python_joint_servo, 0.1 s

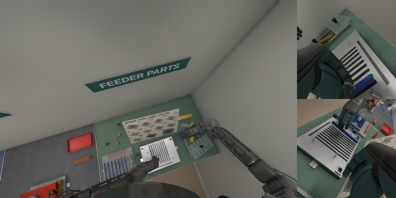R joints -12 54 -28 98 -96 66 75, 251 -297 142, 0 0 -100, -38 93 0, 42, tips 15 19 124, 21 75 125, 4 76 125, -12 76 122. L joints -20 26 -69 94 -32 -24 16, 55 -38 64, 14 -2 -99, -29 95 -7, 1, tips 15 -40 124, 21 -56 125, 4 -56 125, -13 -51 122. Torso joints 734. Base. Head 0 69. Camera 216 0 992, 36 0 -93, 0 -100 0
right.servo_j([-0.203, 0.937, -0.497, 1.709, -1.683, 1.146, 1.315])
right.gripper.move(0.042)
right.move_thumb(0.015, 0.019, 0.124)
right.move_index(0.021, 0.075, 0.125)
right.move_middle(0.004, 0.076, 0.125)
right.move_ring(-0.012, 0.076, 0.122)
left.servo_j([-0.357, 0.449, -1.201, 1.633, -0.551, -0.413, 0.284])
left.gripper.move(0.001)
left.move_thumb(0.015, -0.040, 0.124)
left.move_index(0.021, -0.056, 0.125)
left.move_middle(0.004, -0.056, 0.125)
left.move_ring(-0.013, -0.051, 0.122)
torso.move(0.734)
base.move(0.000, 0.000, 0.000)
head.move(0.000, 1.201)

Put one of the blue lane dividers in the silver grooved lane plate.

right.move_thumb(0.015, 0.018, 0.124)
left.servo_j([-0.370, 0.431, -1.186, 1.610, -0.603, -0.410, 0.281])
left.gripper.move(0.000)
left.move_thumb(0.016, -0.047, 0.122)
left.move_index(0.021, -0.050, 0.123)
left.move_middle(0.004, -0.053, 0.124)
head.move(0.002, 1.198)
